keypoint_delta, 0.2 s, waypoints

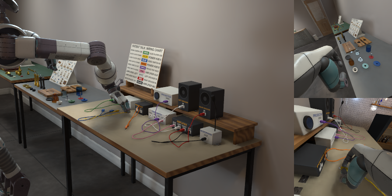R -134 748 2417, 33 93 15, 41 0 -91, 0, tips 23 43 133, 27 69 136, 9 56 78. L -728 534 2825, 20 97 14, 59 0 -81, 11, tips 24 -36 133, 26 -80 135, 8 -54 93. Base. Camera 1571, 0 26 97, 100 0 0

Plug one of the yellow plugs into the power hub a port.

R500502500501499502501499502t505522488i505479485m500501498 L499500500t500500500i500500501m500500500 B500500500
